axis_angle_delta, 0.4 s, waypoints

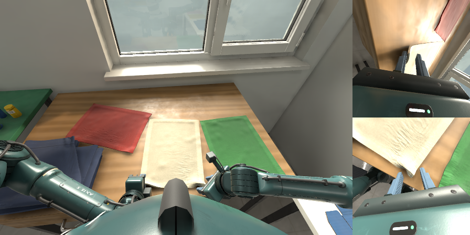R 321 -104 782, 30 31 -90, 71 -70 0, 45. L 330 121 793, 72 1 -69, 69 1 72, 24. Base. Head 0 46. Camera 110 0 1349, 70 0 -72, 0 -100 0

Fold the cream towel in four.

right position: -1.3 -1.3 3.2; rotation: 0.01 0.01 -1.00 5.2; gripper: 4.8
left position: -0.9 3.5 0.4; rotation: 0.06 0.69 -0.72 0.4
base: 0.0 0.0 0.0
